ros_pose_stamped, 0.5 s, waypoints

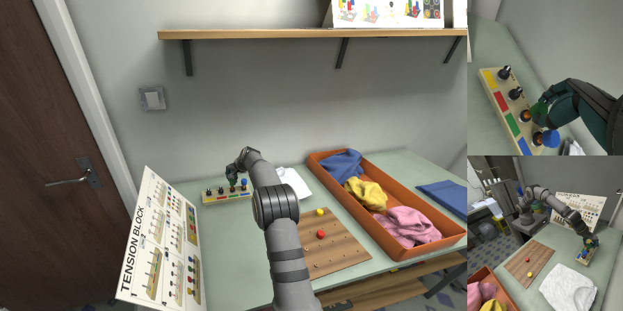R 669 -38 899, 0 0 -100, 96 27 0, 21, tips 12 22 104, 20 56 105, 5 56 106. Base. Camera 26 135 1482, 80 -22 -56, -27 -96 0
pose: {position: {x: 0.6693, y: -0.0377, z: 0.8988}, orientation: {x: 0.603, y: 0.798, z: 0.000, w: 0.003}}
gripper: {position: 0.0212}
thumb: {thumb_x: 0.0124, thumb_y: 0.0218, thumb_z: 0.1042}
index: {index_x: 0.0197, index_y: 0.0556, index_z: 0.1050}
middle: {middle_x: 0.0052, middle_y: 0.0556, middle_z: 0.1056}
base: {forward: 0.0000, left: 0.0000, turn_left: 0.000}

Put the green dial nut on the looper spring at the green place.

pose: {position: {x: 0.6689, y: -0.0374, z: 0.8926}, orientation: {x: 0.603, y: 0.798, z: 0.000, w: 0.003}}
gripper: {position: 0.0065}
thumb: {thumb_x: 0.0131, thumb_y: 0.0321, thumb_z: 0.1019}
index: {index_x: 0.0192, index_y: 0.0513, index_z: 0.1039}
middle: {middle_x: 0.0050, middle_y: 0.0493, middle_z: 0.1033}
